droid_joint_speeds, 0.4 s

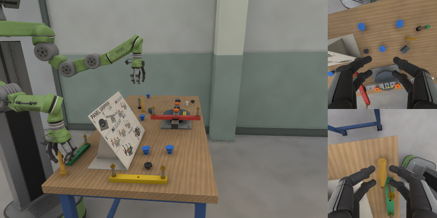R joints -6 35 34 27 141 117 -54, 655 -132 73, 0 0 -100, -93 -36 0, 30, tips 19 -23 146, 18 23 146, -18 24 146, -18 -23 146. L joints 34 48 46 24 105 164 -6, 559 525 292, 0 0 -100, -23 97 0, 48, tips 18 32 147, 18 -32 147, -18 -32 147, -18 32 147. Torso joints 763. Base. Camera 1461 -547 572, -52 79 -33, 84 54 -2

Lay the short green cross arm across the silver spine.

[0.00, 0.00, 0.00, 0.00, 0.00, 0.00, 0.00, 0.89, 0.000, 0.017, 0.002, 0.000, -0.015, 0.005, 0.000, -0.014, 0.005, 0.000, 0.013, 0.005, 0.00, 0.00, 0.00, 0.00, 0.00, 0.00, 0.00, 0.62, 0.000, 0.000, 0.000, 0.000, 0.000, 0.000, 0.000, 0.000, 0.000, 0.000, 0.000, 0.000, 0.000, 0.000, 0.000, 0.000]
